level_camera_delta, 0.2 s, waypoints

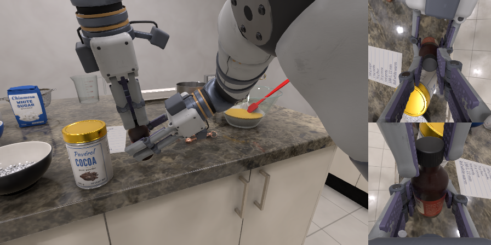R -101 188 359, -85 52 -4, -23 -32 92, 38. L -98 112 333, 6 94 34, 39 29 -87, 22. Camera 274, 0 37 93, 100 0 0

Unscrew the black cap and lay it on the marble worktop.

R500504502500500501484 L501487497500501500478
